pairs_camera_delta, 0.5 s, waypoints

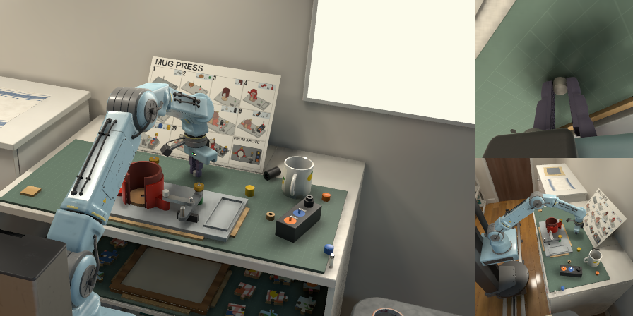R -127 35 1823, -6 88 47, 69 38 -62, 15. Base. Camera 1762, 5 -89 -46

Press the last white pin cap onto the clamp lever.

position x=+3 y=-23 z=-47 rotation rx=-0.3 ry=+0.2 rz=-0.1 grip=-15 | base forward=+0 left=+0 turn_left=+0.0
